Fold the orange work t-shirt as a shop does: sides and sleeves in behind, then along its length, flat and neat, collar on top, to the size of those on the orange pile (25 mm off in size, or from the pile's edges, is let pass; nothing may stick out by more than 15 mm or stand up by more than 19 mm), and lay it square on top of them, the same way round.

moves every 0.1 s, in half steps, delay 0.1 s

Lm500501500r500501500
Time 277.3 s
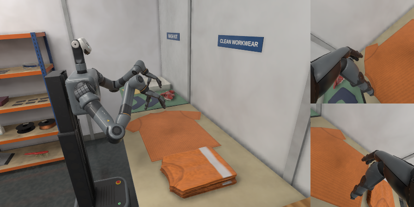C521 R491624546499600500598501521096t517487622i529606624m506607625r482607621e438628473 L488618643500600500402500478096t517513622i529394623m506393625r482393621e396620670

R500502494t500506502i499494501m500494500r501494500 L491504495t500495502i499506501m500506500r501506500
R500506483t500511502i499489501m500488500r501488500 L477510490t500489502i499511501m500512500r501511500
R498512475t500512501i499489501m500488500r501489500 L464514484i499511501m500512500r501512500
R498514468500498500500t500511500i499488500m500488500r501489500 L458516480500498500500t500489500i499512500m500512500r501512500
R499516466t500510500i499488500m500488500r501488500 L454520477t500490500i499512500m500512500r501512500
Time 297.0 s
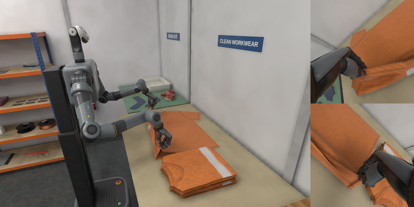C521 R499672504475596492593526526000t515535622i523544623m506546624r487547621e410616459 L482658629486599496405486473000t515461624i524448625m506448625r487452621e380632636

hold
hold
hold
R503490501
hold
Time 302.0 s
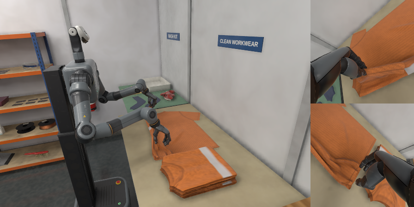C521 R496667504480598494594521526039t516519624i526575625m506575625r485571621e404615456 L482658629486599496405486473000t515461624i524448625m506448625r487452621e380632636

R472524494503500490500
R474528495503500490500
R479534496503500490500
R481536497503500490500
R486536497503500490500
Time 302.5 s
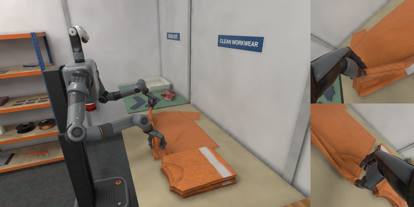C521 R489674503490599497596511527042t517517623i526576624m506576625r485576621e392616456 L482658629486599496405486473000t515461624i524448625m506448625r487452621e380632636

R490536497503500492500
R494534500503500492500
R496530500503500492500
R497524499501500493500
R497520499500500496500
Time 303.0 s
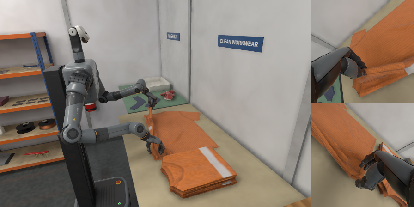C521 R487683502497600500596503527042t517517623i526576624m506576625r485576621e385618459 L482658629486599496405486473000t515461624i524448625m506448625r487452621e380632636

R500510500501500497500
hold
R500500500
hold
hold
R500504500
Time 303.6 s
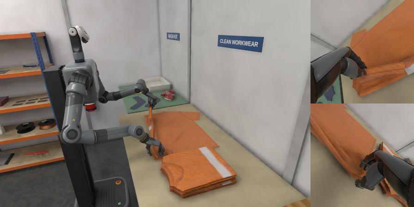C521 R487686502500600500596500527042t517517623i526576624m506576625r485576621e384619460 L482658629486599496405486473000t515461624i524448625m506448625r487452621e380632636

R502508499
R502508499
R500510500
R500512500499500498500
R500510500
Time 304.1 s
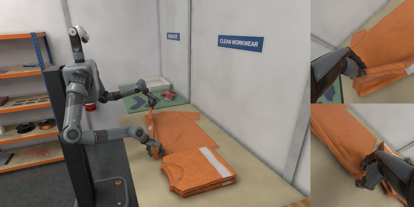C521 R487688502500600500596500527042t517517623i526576624m506576625r485576621e384619461 L482658629486599496405486473000t515461624i524448625m506448625r487452621e380632636

R500508500
R500508500
hold
hold
hold
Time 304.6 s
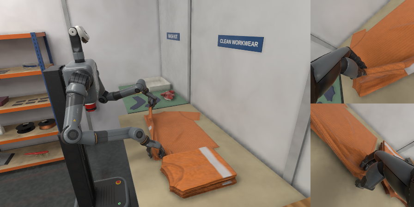C521 R487690502500600500596500527042t517517623i526576624m506576625r485576621e384620462 L482658629486599496405486473000t515461624i524448625m506448625r487452621e380632636

Rt500505500i500496500m500495500r500495500
R501500502
Rt500505500i500496500m500495500r500495500
Rt500504500i500496500m500494500r500495500
Rt500503500i500496500m500494500r500495500
Rt500503500i500496500m500494500r500495500
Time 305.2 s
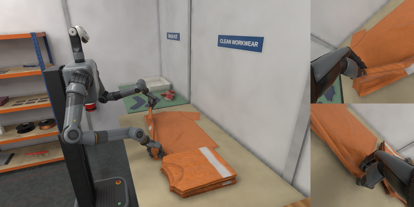C521 R487690502500600500596500527028t517524623i526569624m506567625r486568621e384620462 L482658629486599496405486473000t515461624i524448625m506448625r487452621e380632636

Rt500504500i500496500m500494500r500495500
Ri500496500m500494500r500495500
Rt500504500i500496500m500494499r500495500
Rt500504500i500496500m500494499r500495500
Rt500504500i500496500m500495500r500495500
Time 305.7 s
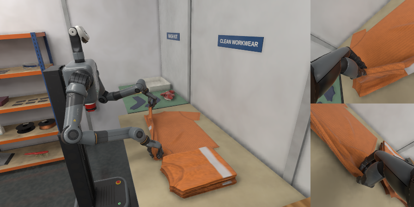C521 R487690502500600500596500527016t517528623i525564624m506559624r486561621e384620462 L482658629486599496405486473000t515461624i524448625m506448625r487452621e380632636

Rt500504500i500496500m500496500r500495500
Rt500504500i500496500m500495500r500495500
Rt500505500i500496500m500495500r500495500
Rt499505500i500495500m500495500r500495500
Rt499505500i500495500m500495500r500495500
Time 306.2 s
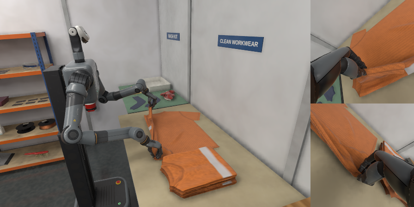C521 R487690502500600500596500527003t517535624i524557625m506551625r487553621e384620462 L482658629486599496405486473000t515461624i524448625m506448625r487452621e380632636

Rt500506500i500495500r500495500
Rt500507500i499494500
Rt500505499i499494499
Rt500506498i500496498
Rt502521493i499489496m500492496
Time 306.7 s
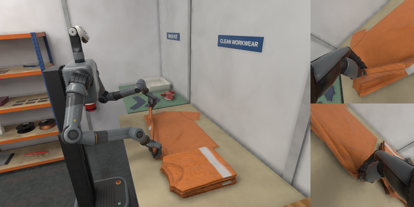C521 R487690502500600500596500527000t516535625i524553625m506550626r487548621e384620462 L482658629486599496405486473000t515461624i524448625m506448625r487452621e380632636

Rt505535484i498482491m500488493
Rt507544477i498476488m500485491
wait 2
Ri498476488
Rt507541477
R502500499
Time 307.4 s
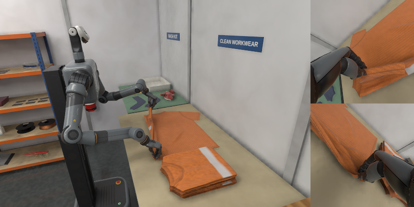C521 R487690502500600500596500527000t515539624i524552625m506551626r487548621e384620462 L482658629486599496405486473000t515461624i524448625m506448625r487452621e380632636

hold
hold
R503500501
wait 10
R503496501
R504492500
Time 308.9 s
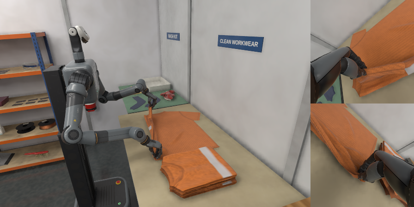C521 R488690502500600500596500527000t515539624i524552625m506551626r487548621e385620462 L482658629486599496405486473000t515461624i524448625m506448625r487452621e380632636

R504490500
R503490501
R503490501
R503490501
R504490500
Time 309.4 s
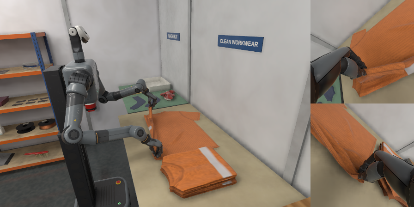C521 R489687503500600500596500527000t515539624i524552625m506551626r487548621e386620461 L482658629486599496405486473000t515461624i524448625m506448625r487452621e380632636

R504490500
R502490499
R502490499
R503490501
R503490501
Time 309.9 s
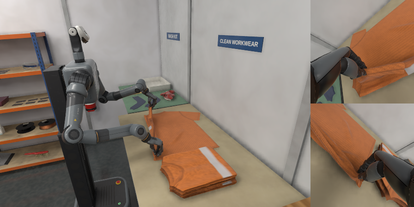C521 R489685503500600500596500527000t515539624i524551625m506552627r487548621e386619460 L482658629486599496405486473000t515461624i524448625m506448625r487452621e380632636

R503492501
R504492500
R504490500
R503492501
hold
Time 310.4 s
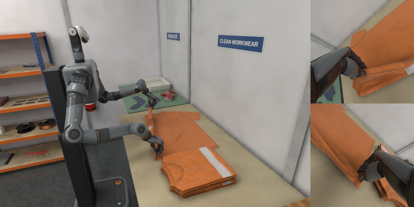C521 R490682503500600500596500527000t515539624i524551625m506552627r487548621e387619460 L482658629486599496405486473000t515461624i524448625m506448625r487452621e380632636

hold
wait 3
R500498500
R503494501
R507492501
R507490501
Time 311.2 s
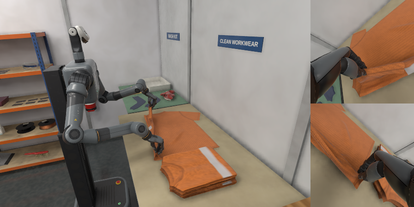C521 R491681503500600500596500527000t515539624i524551625m506552627r487548621e387619460 L482658629486599496405486473000t515461624i524448625m506448625r487452621e380632636

R507490501
R508490503
R508490503
R507488501
R507488501
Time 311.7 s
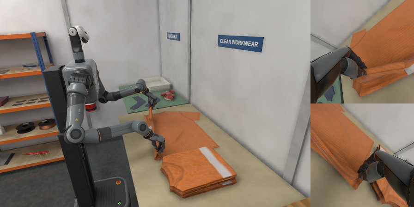C521 R493679503500600500596500527000t515539624i524551625m506552627r487548621e389619459 L482658629486599496405486473000t515461624i524448625m506448625r487452621e380632636

R508486503
R498500501500500500500
hold
hold
hold
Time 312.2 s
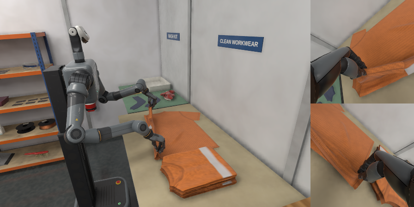C521 R493679503500600500596500527000t515539624i524551625m506552627r487548621e390619459 L482658629486599496405486473000t515461624i524448625m506448625r487452621e380632636

hold
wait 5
R496496500500500496500
R490494496501500493500
R484492493503502492500
R482492492503502490500
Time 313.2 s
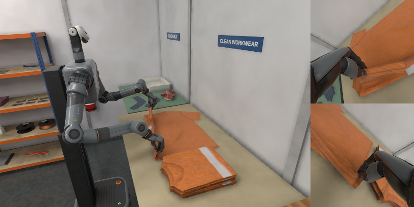C521 R491679502504600501596496527000t515539624i524551625m506552627r487548621e385618459 L482658629486599496405486473000t515461624i524448625m506448625r487452621e380632636

R484494491503500490500
R486494493501500493500
R491496495501500497500
hold
R500498500
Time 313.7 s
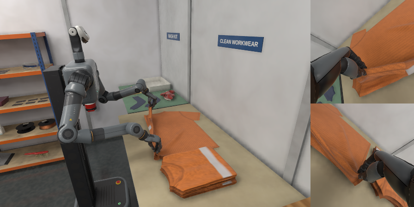C521 R488678501509600502596491526000t515539624i524551625m506552627r487548621e380618459 L482658629486599496405486473000t515461624i524448625m506448625r487452621e380632636

hold
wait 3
R500492500
R500490500
R500492500
hold
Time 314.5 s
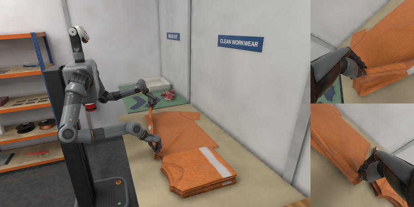C521 R488677501509600502596491526000t515539624i524551625m506552627r487548621e380617459 L482658629486599496405486473000t515461624i524448625m506448625r487452621e380632636

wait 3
R499490503
R499486503
R500488500
hold
hold
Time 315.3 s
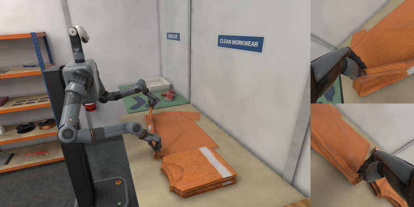C521 R488677501508600502596491526000t515539624i524551625m506552627r487548621e380617459 L482658629486599496405486473000t515461624i524448625m506448625r487452621e380632636

hold
hold
hold
R501488502
R501484502
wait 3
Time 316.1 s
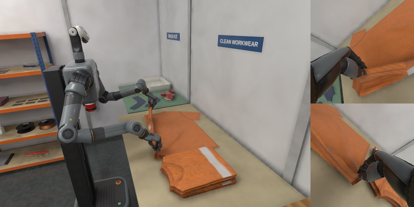C521 R489676501508600502596491526000t515539624i524551625m506552627r487548621e380617458 L482658629486599496405486473000t515461624i524448625m506448625r487452621e380632636

hold
hold
R498486501
R499482503
R499482503
R501484502
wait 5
R499482503
R501478502
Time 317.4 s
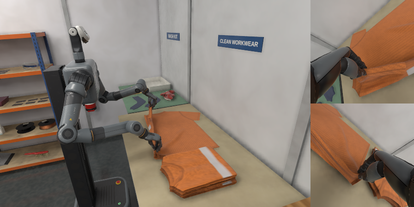C521 R489675501508600502596491526000t515539624i524551625m506552627r487548621e380617458 L482658629486599496405486473000t515461624i524448625m506448625r487452621e380632636

R501478502
hold
hold
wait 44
R501478502
R501474502
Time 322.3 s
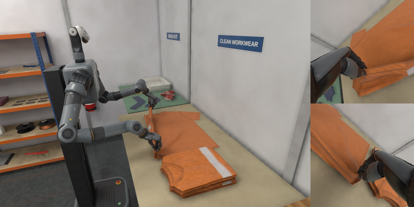C521 R489675501508600502596492526000t515539624i524551625m506552627r487548621e380616458 L482658629486599496405486473000t515461624i524448625m506448625r487452621e380632636

R501474502
hold
hold
Rt509535480
Rt503497501i500503501m500501498r500504500
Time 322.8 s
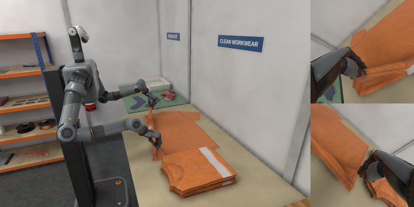C521 R489671501509600502596491527000t514545622i524548624m506550626r487548621e381616457 L482658629486599496405486473000t515461624i524448625m506448625r487452621e380632636

hold
R496502501t503502500i500500499m500499498
Rt505525489i499486493m500492495
R497500499t505525489i499487494m500492496
Rt504517493i499491496m500494497
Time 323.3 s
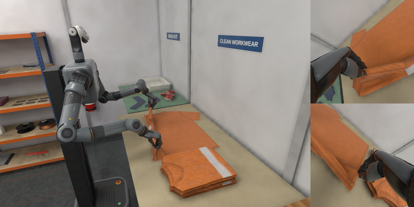C521 R489671501509600502596491526000t515543623i524550624m506552625r487551621e381616457 L482658629486599496405486473000t515461624i524448625m506448625r487452621e380632636

Rt503508496i500495498m500496498
Rt502501499i500499500m500498499
Rt502500499i500501500m500499500
Ri500499500
Rt501502499i500499500
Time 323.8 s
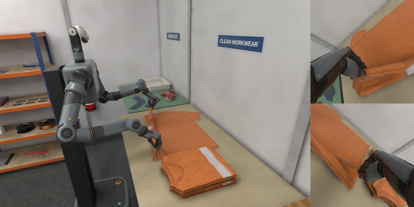C521 R488671501509600502596491526000t515541623i524551625m506552625r487551621e380616457 L482658629486599496405486473000t515461624i524448625m506448625r487452621e380632636

R498502505t501498500i500504501m500504500r500504501
R493504509t500483502i502519502m500513501r499517502
R490508513499500503500t500468501i503534501m500530501r498527501
R489512515t500467500i503531499m500530500r498527499
R491516516499500503500t501479499i502519498
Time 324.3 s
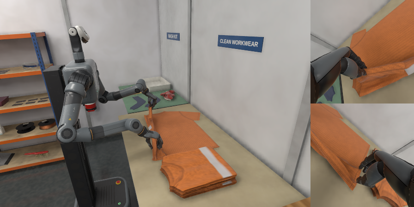C521 R487673503508600502596492527039t515519624i526577627m506573626r485573623e380616458 L482658629486599496405486473000t515461624i524448625m506448625r487452621e380632636

R493522514500500504500m500510498r499511499
R494526513500500504500m500504499
R496528510500500504500
R499528509500500504500t501500500i500499500
R502528506
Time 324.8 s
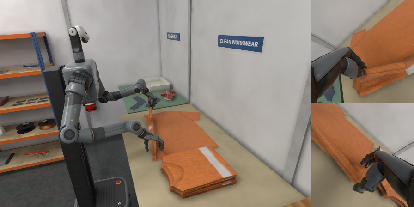C521 R485679507504600502596496526067t516505623i527589625m506588625r484588621e380619461 L482658629486599496405486473000t515461624i524448625m506448625r487452621e380632636

R504528505499500503500
R503526503498500505500t500501500
R503522503
R503518503
R503512501
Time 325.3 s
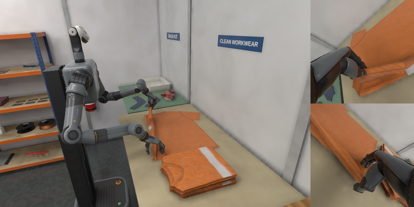C521 R486687508501600500596499527066t517505623i527588625m506588625r484588621e383622464 L482658629486599496405486473000t515461624i524448625m506448625r487452621e380632636

hold
R500500500
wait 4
R502498499499500503500
hold
R500498500500498500500
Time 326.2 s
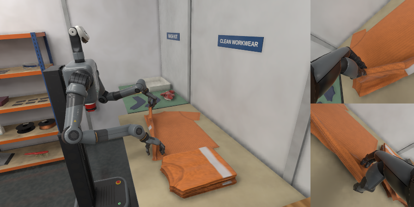C521 R486687508500600500596500526066t517505623i527588625m506588625r484588621e384622464 L482658629486599496405486473000t515461624i524448625m506448625r487452621e380632636

hold
R500500500
hold
R500504500
R500506500
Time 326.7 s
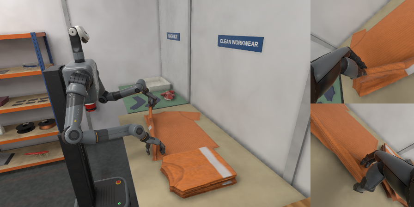C521 R486687507500600500596500527066t517505623i527588625m506588625r484588621e384622464 L482658629486599496405486473000t515461624i524448625m506448625r487452621e380632636

R500508500500502500500
R503508501
R503508501
R500506500
R500504500
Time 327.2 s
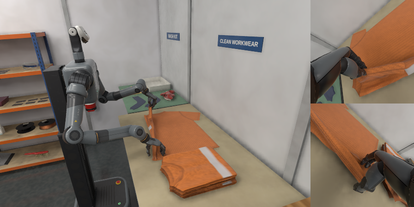C521 R487690508500600500596500527066t517505623i527588625m506588625r484588621e384623465 L482658629486599496405486473000t515461624i524448625m506448625r487452621e380632636

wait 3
Rt500502500m500499500
Rt500506500i500496500m500495500r500496500
R500500500
R502500499t500506500i500496500m500495500r500496500
R503500501t500505500i500496500m500495500r500496500
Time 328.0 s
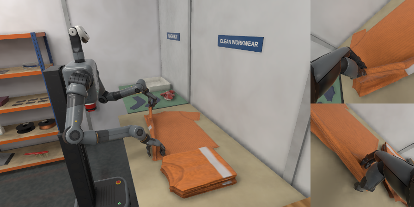C521 R487690508500600500596500526057t517511623i527584625m506584625r484585621e385623465 L482658629486599496405486473000t515461624i524448625m506448625r487452621e380632636

R503500501t500504500i500495500m500495500r500495500
Rt500504500i500495500m500495500r500495500
R503500501t500503500i500495500m500495500r500495499
Rt500503500i500495500m500495500r500494499
Rt500503500i499495500m500495500r500495500
